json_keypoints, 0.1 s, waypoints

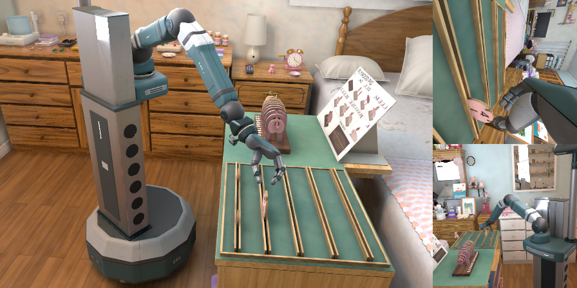R -49 -759 114, -60 -49 -63, 64 -77 -1, 24, tips 15 27 125, 21 66 125, 4 67 126. Base. Camera -787 -1220 706, 65 59 -49, 68 -73 3
{"arm": {"points": [23.4, -699.9, 190.0, -62.8, -742.0, 114.6, -34.6, -775.9, 114.2], "thumb": [14.7, 27.5, 124.6], "index": [21.1, 66.3, 125.3], "middle": [3.7, 67.0, 125.6]}, "base": [0.0, 0.0, 0.000]}

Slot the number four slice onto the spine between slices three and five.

{"arm": {"points": [23.2, -699.4, 180.6, -62.8, -741.9, 105.1, -34.1, -776.0, 104.8], "thumb": [14.8, 27.2, 124.7], "index": [21.1, 66.6, 126.0], "middle": [3.7, 67.1, 125.6]}}
